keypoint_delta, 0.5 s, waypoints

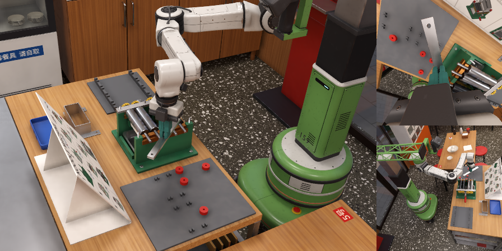R -14 939 1165, 0 100 0, -93 0 37, 5. Base. Camera 1953, 4 61 79, 100 -6 0

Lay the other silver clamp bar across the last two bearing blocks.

R494510596490499492515499508 B501501500
